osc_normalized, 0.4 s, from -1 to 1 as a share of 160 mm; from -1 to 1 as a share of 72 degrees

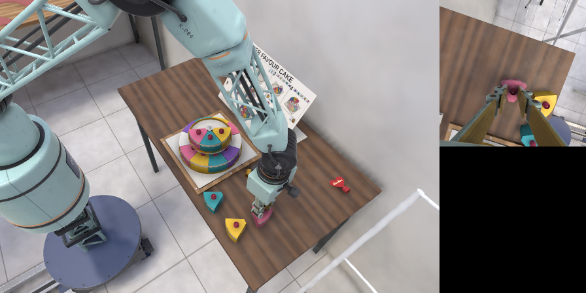R 614 -540 71, 0 0 -100, -98 -19 0, 30. Base. Camera 265 -797 971, 33 49 -80, 83 -56 0

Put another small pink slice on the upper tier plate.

[0.000, 0.000, 0.000, 0.000, 0.000, 0.000, 0.86, 0.000, 0.000, 0.000]
